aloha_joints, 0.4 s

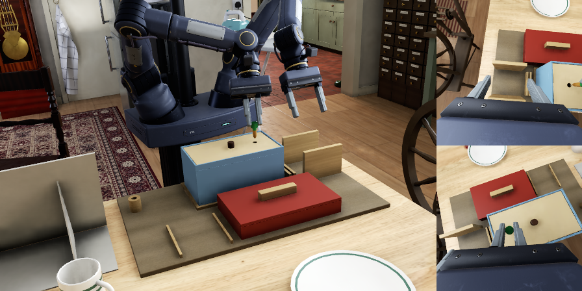R joints -2 48 43 92 98 -73 95, 559 -54 957, 49 -21 -85, -39 -92 0, 18. L joints 5 31 26 101 116 -38 49, 570 126 951, 52 -7 -85, -14 -99 -1, 80. Torso joints 469. Camera 1518 -647 1364, -83 41 -39, 47 88 -7
[0.092, 0.550, 0.454, 1.762, 2.026, -0.659, 0.852, 0.73, -0.027, 0.829, 0.757, 1.610, 1.702, -1.282, 1.666, 0.16, 0.469]

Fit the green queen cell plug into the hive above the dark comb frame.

[0.093, 0.549, 0.455, 1.761, 2.028, -0.661, 0.850, 0.73, -0.015, 0.869, 0.750, 1.640, 1.652, -1.267, 1.715, 0.07, 0.468]
